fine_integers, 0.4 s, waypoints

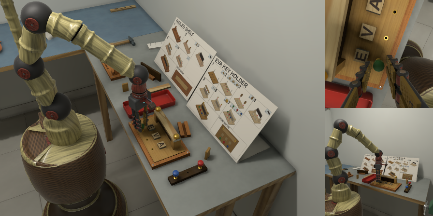R 363 -179 71, 0 0 -100, -94 -34 0, 33. Base. Camera 44 -1112 1073, 30 67 -68, 91 -42 0
36335,-17907,7134,25721,-17971,-45,3279,0,0,0

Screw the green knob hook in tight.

36298,-17968,7139,28957,-12073,-42,0,-42,8,0
